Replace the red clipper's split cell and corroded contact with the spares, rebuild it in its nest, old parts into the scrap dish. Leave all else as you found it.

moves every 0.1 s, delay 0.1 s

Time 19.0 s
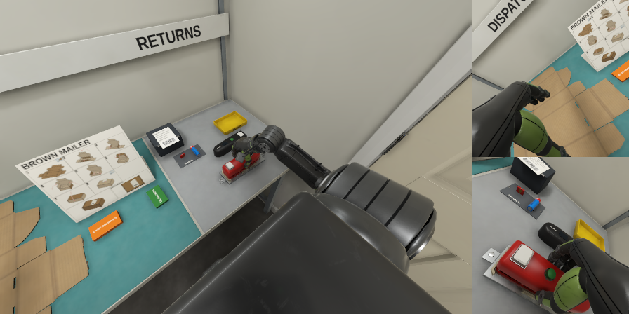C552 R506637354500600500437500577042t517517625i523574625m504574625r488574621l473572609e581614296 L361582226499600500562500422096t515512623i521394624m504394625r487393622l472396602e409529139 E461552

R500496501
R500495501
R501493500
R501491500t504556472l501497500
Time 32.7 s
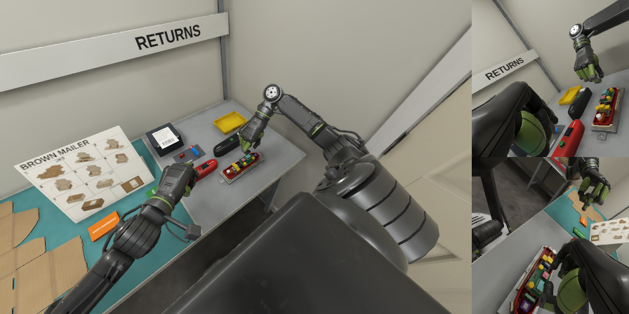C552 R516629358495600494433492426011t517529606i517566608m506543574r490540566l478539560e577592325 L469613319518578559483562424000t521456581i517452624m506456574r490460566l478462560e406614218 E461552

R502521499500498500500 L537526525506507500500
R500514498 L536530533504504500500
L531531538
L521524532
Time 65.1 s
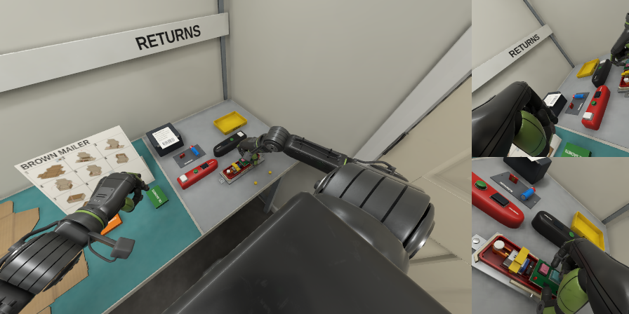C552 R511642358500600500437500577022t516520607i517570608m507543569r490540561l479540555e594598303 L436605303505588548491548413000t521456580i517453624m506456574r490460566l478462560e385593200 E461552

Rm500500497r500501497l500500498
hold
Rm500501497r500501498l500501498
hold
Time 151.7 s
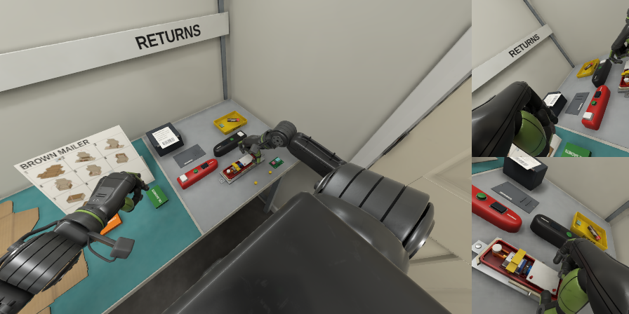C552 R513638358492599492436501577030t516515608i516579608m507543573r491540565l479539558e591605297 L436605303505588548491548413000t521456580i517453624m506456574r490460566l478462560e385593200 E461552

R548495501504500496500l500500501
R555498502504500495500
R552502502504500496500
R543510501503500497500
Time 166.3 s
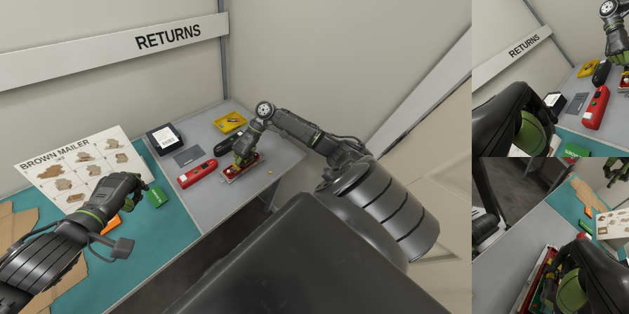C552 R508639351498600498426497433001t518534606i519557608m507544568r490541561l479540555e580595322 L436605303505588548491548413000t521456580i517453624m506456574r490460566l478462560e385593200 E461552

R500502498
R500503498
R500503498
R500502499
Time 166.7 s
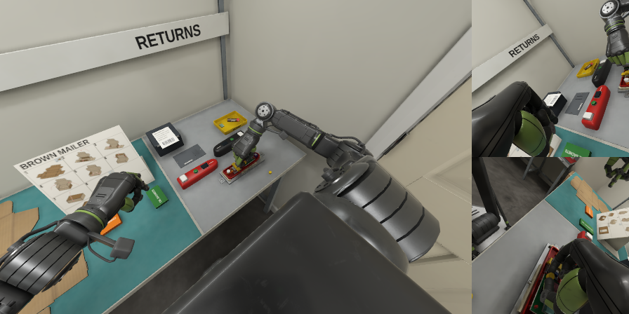C552 R509640351498600498426498433001t518534606i519557608m507544568r490541561l479540555e580595321 L436605303505588548491548413000t521456580i517453624m506456574r490460566l478462560e385593200 E461552

R500502499
hold
R500501499
hold
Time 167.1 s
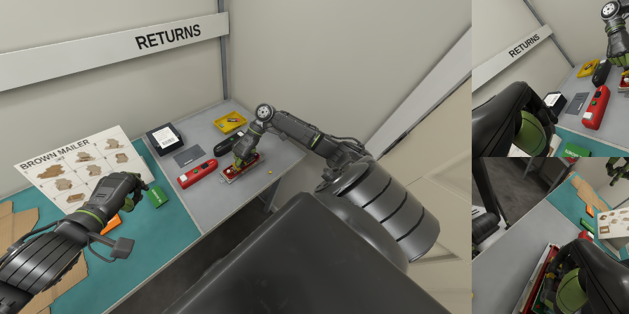C552 R509641351498600498426498433001t518534606i519557608m507544568r490541561l479540555e580595321 L436605303505588548491548413000t521456580i517453624m506456574r490460566l478462560e385593200 E461552

hold
hold
Rt500501500i500498499
Rt500500499i500499500
Rt500498500i500502500
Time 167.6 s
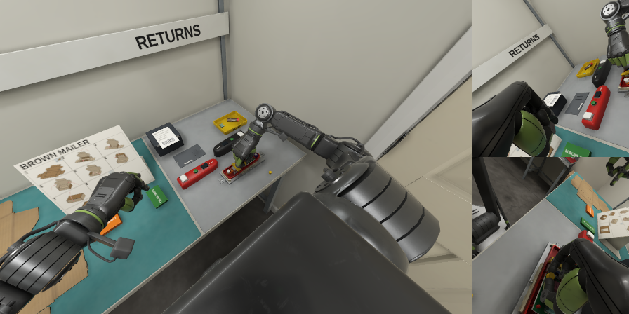C552 R509641351498600498426498433001t518534606i519557608m507544568r490541561l479540555e580596321 L436605303505588548491548413000t521456580i517453624m506456574r490460566l478462560e385593200 E461552

Rt500496500i500504500
Rt500494502i499508500m500500502r500500501l500500501
Rt500495501m500500504r500500502l500500502
Rt499495501i499504500m500500504r500499503l500499503
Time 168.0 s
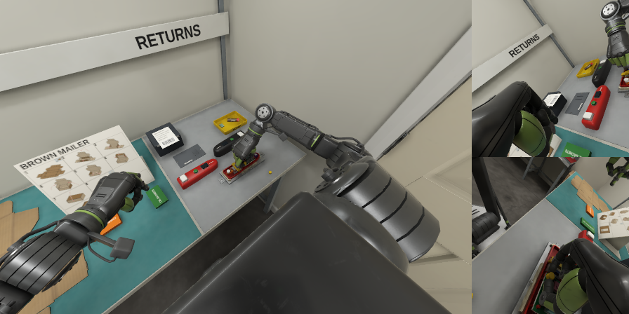C552 R508641351498600498426498433007t518531606i519561608m507544569r490541561l479540555e580596321 L436605303505588548491548413000t521456580i517453624m506456574r490460566l478462560e385593200 E461552

Rm500500503r500499503
Rm500500502r500500502l500500502
Rr500500502l500500502
R500498499
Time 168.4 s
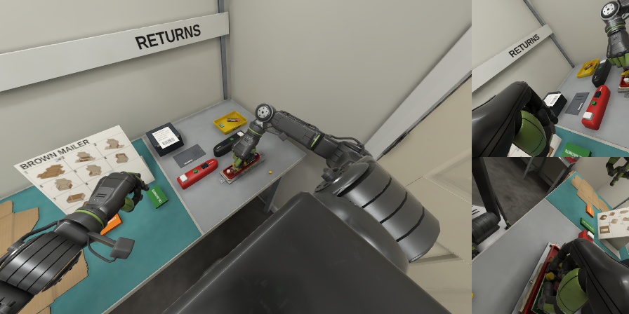C552 R509641351498600498426498433012t517527606i518565608m507544573r490540565l479539558e580595321 L436605303505588548491548413000t521456580i517453624m506456574r490460566l478462560e385593200 E461552

R500496499i500499500
R500493499m500500501
R500490499t500503500
R500491499
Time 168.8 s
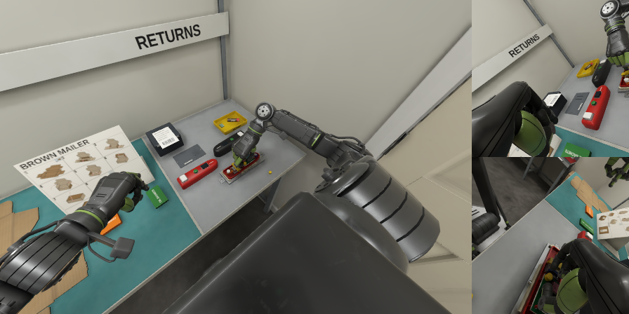C552 R508639351498600498426498433013t517526607i518564608m507544574r490540566l479539560e580595321 L436605303505588548491548413000t521456580i517453624m506456574r490460566l478462560e385593200 E461552

hold
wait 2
Rt500504500i500495500
R499498498
Ri501495500
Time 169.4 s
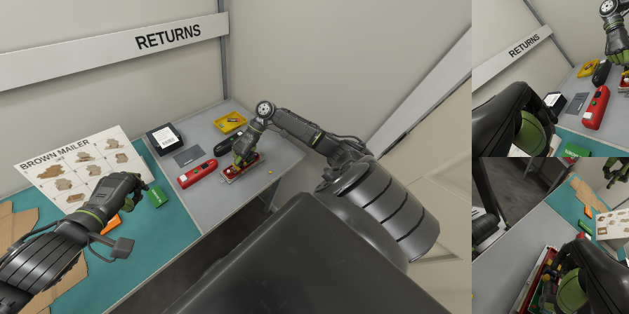C552 R509638351498600498426498433007t517531607i518562608m507544574r490540566l479539560e580594322 L436605303505588548491548413000t521456580i517453624m506456574r490460566l478462560e385593200 E461552

Rt500503500i501495500
R500499499i501495500
Rt500502500i500495500
Rt500503500i500495500
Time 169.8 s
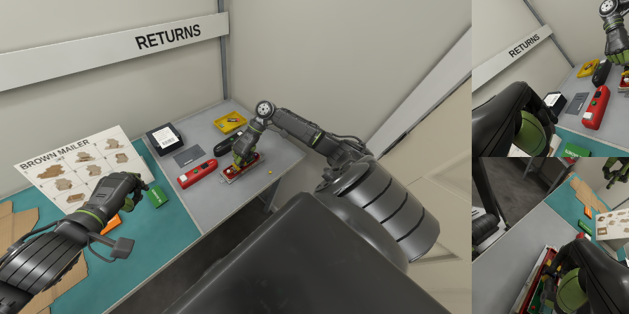C552 R508638351498600498426498433001t517534607i519557608m507544574r490540566l479539560e580594322 L436605303505588548491548413000t521456580i517453624m506456574r490460566l478462560e385593200 E461552

Rt500503499i500496499
Rt500503499
Rt500503500
Rt500504500i500499500
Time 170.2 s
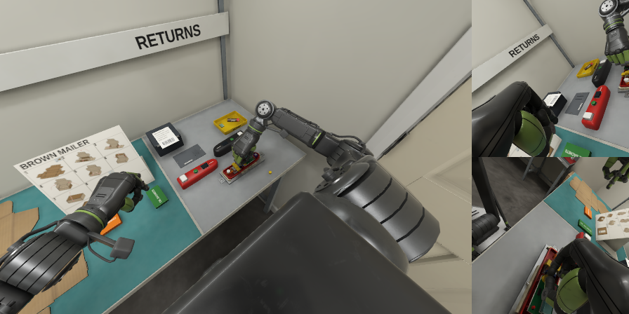C552 R508638351498600498426498433000t517537606i519552608m507544574r490540566l479539560e580594322 L436605303505588548491548413000t521456580i517453624m506456574r490460566l478462560e385593200 E461552

Rt500504500
Rt500500499
Rt501502498i501497498m500500499r500500499l500500499
R500500499m500500497r500500497l500500497
R500504499t501506497i501494497
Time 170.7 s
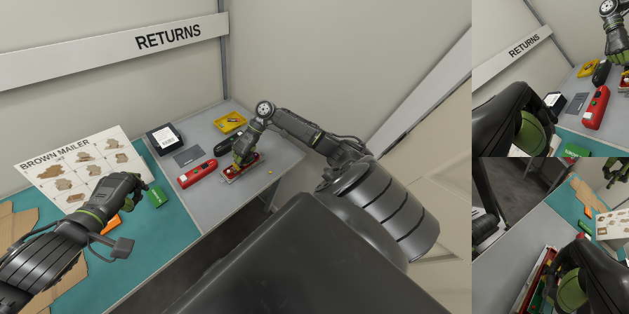C552 R508638351498600498426498433000t517539606i519552608m507544574r490540566l479539560e580594322 L436605303505588548491548413000t521456580i517453624m506456574r490460566l478462560e385593200 E461552

R500507499t500502499i500498499m500500497r500500497l501501497
R500508499m500500497r500500497l501501498
R500510499501500499500t500503499i500497499m500500497r499501498
R500513499t501507498i501494498m500500497r499501498l500501498
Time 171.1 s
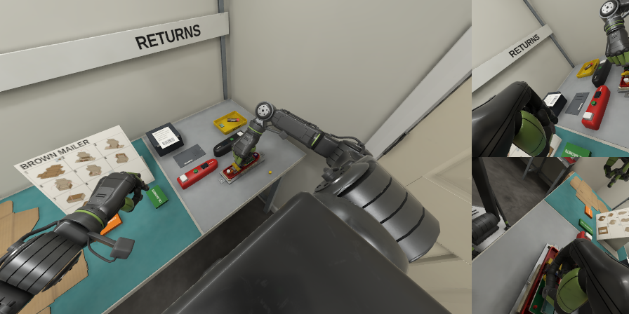C552 R508639351498600498426497433000t518540605i519551606m507544570r491540562l479540556e580595322 L436605303505588548491548413000t521456580i517453624m506456574r490460566l478462560e385593201 E461552

R501513499t501509497i501492497m500500497r500501498
R501513499m500500497r500501497l500500498
R501509499i501492497m500500497l500500498
R501502498m500500497r500501497
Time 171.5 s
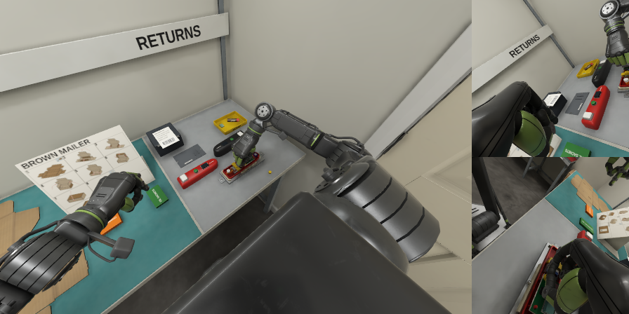C552 R508640352498600500426499433000t518540604i521550605m507544567r490541559l479541554e579595322 L436605304505588548491548413000t521456580i517453624m506456574r490460566l478462560e385593201 E461552

R501498498
Rm500501498l500501498
Rr499501499
hold
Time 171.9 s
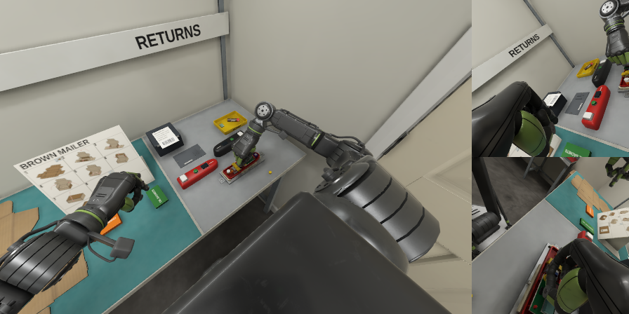C552 R508639351499600499426499433000t517540606i520550607m507545563r490542557l478541551e580595321 L436605303505588548491548413000t521456580i517453624m506456574r490460566l478462560e385593200 E461552

Rt502509495
Rt502507496i501494496m500500501l500500501
R500499499t501500499i500503499m500499505r501498503l500500503
Rt500491502i498512501m499499509r500499505l501498506
Rt500488501i498515501m499499506r500498506l501498507
Rm500500506
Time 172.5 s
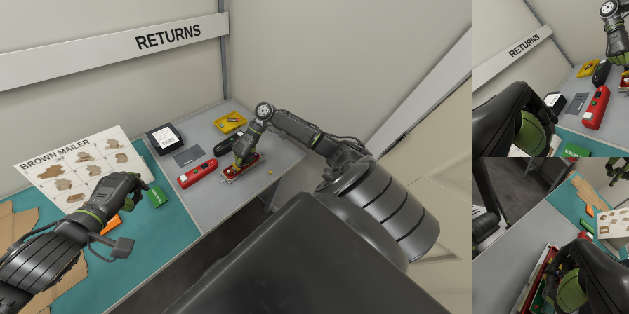C552 R508639351499600499426499433000t517537606i519557607m506544569r490541560l478540555e580595321 L436605303505588548491548413000t521456580i517453624m506456574r490460566l478462560e385593200 E461552

Rt500492501m500500502r500500502l501499503
Rt500497500m500500502r500500502l500500501
Rt500499500m500500502r500500502l500500501
R503495498r500500502
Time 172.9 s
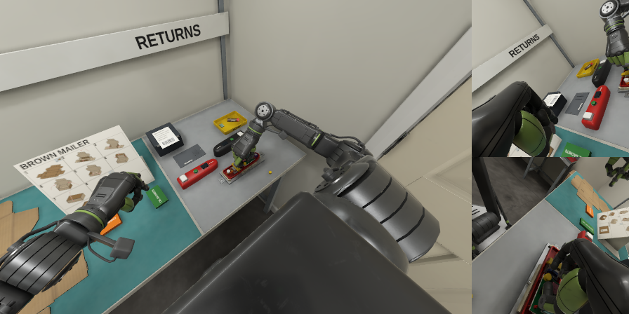C552 R508639351499600499426499433012t517528606i518566608m506544573r490541564l478539559e580595321 L436605303505588548491548413000t521456580i517453624m506456574r490460566l478462560e385593200 E461552

R507487497r500500502
R518485495500499500500
R531490493
R541496491500499500500
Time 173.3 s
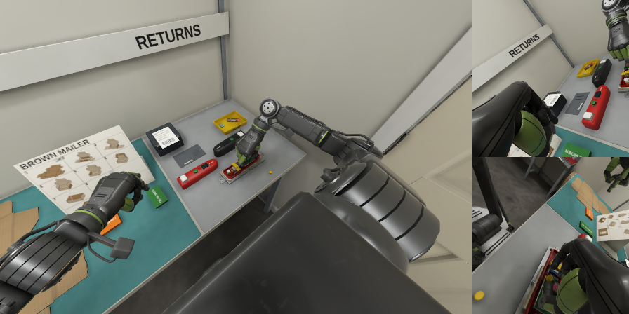C552 R514635350499600499426499432012t517528606i518566608m506544574r490540566l478539559e584592321 L436605303505588548491548413000t521456580i517453624m506456574r490460566l478462560e385593200 E461552

R546499490501498500500
R542506490
R530516492500499499500
R517522495
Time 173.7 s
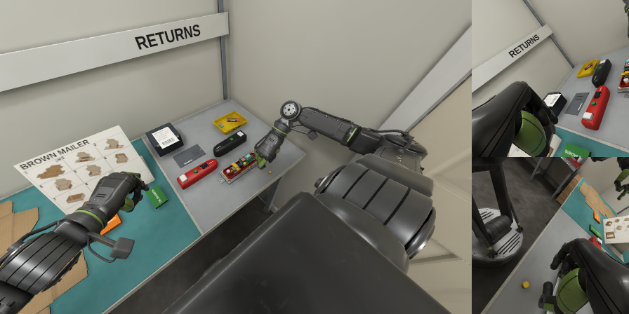C552 R531637346499600500428499431012t517528606i518566608m506544574r490540566l478539559e597581314 L435605303505588548491548413000t521456580i517453624m506456574r490460566l478462560e384593200 E461552

R506522498
R501516499
R500507499
hold
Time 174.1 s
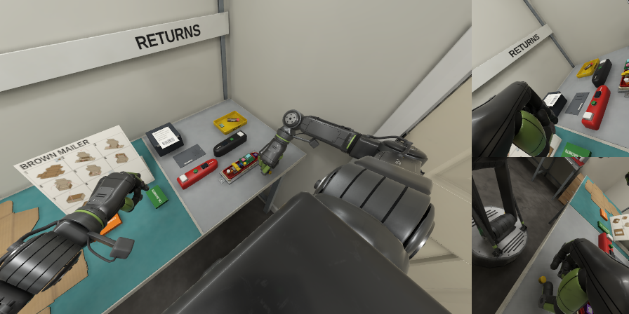C552 R534645346499600499428499431012t517528606i518566608m506544574r490540566l478539559e598584311 L435605303505588548491548413000t521456580i517453624m506456574r490460566l478462560e385592200 E461552

hold
R501503498
R501507498500499500500
R501508498
R500507499
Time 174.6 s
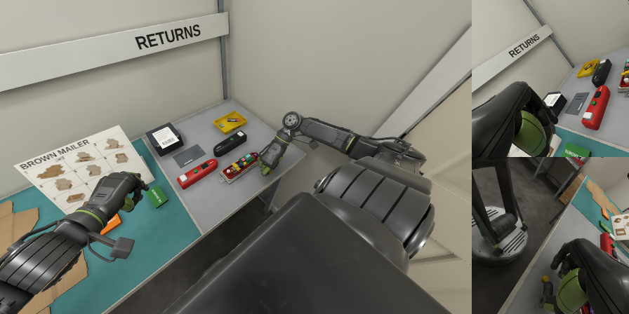C552 R535647345499600499429499430012t517528606i518566608m506544574r490540566l478539559e597585311 L435605303505588548491548413000t521456580i517453624m506456574r490460566l478462560e385593200 E461552

R500505499
R500504498
hold
R500500499
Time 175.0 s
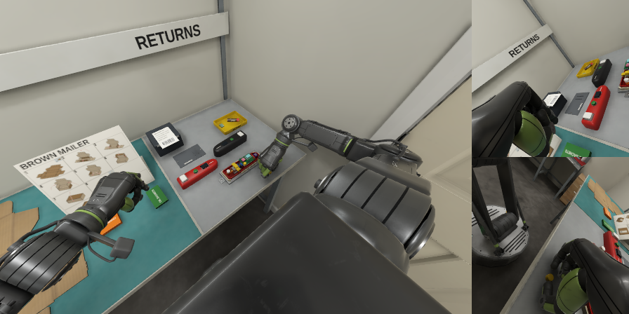C552 R535650345499600499429499430012t517528606i518566608m506544574r490540566l478539559e597587310 L435605303505588548491548413000t521456580i517453624m506456574r490460566l478462560e385593200 E461552

hold
R499499499
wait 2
Rt500505500i500495500
hold
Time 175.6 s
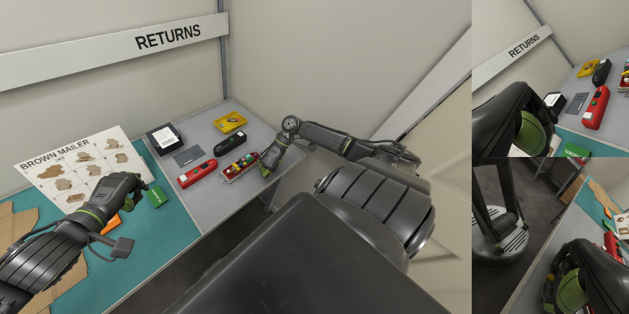C552 R535650345499600499429499430012t517528606i518566608m506544574r490540566l478539559e597587310 L435605303505588548491548413000t521456580i517453624m506456574r490460566l478462560e385593200 E461552

hold
Rt500502500i500495500
Ri500495500
Rt500502500i500495500
